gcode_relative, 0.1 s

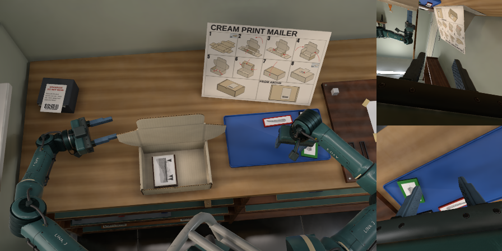R 457 -327 94, 1 1 -100, 22 97 1, 72. L 558 269 157, 22 -97 -4, 98 22 0, 54. Base. Camera 63 62 1298, 39 -4 -92, -10 -100 0

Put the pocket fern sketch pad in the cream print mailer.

T1 G91 G1 X5.8 Y-26.8 Z-3.6 A-0.1 B0.1 C-0.9 S71.9
